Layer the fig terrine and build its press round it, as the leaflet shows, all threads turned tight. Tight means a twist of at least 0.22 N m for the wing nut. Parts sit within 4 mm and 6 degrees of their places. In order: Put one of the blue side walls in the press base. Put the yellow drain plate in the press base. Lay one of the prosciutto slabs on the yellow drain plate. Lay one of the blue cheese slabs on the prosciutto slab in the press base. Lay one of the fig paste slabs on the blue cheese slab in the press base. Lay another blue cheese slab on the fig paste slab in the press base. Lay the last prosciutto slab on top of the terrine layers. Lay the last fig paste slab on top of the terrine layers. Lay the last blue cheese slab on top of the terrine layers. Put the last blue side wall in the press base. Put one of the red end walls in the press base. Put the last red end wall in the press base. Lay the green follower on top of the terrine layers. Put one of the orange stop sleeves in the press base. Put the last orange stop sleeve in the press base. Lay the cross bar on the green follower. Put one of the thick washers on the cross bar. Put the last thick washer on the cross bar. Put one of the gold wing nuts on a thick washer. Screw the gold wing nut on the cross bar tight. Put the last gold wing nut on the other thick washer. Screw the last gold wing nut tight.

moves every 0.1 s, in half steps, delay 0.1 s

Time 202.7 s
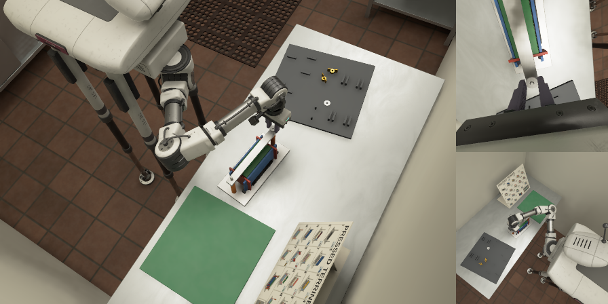C563 R516819429499600500423499564023e437775389

R500510500
R500510500
R500510500
R500508500
hold
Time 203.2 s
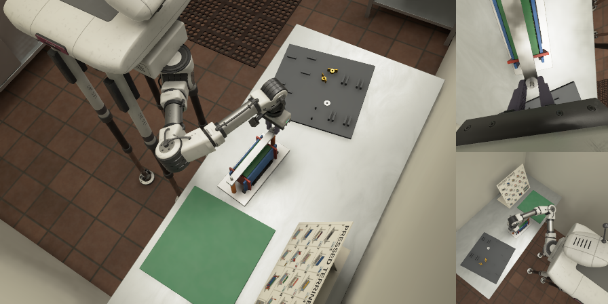C563 R516822429499600500423499564023e437776389

hold
hold
R500500500500500500510
hold
hold
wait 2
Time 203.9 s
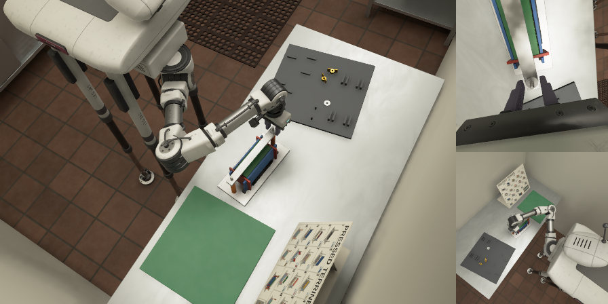C563 R516822429499600500423499564033e437776389

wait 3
R500474500
R505452504e507470507
R529450524e538464512
R559470546e573470516
R580498561e597482520
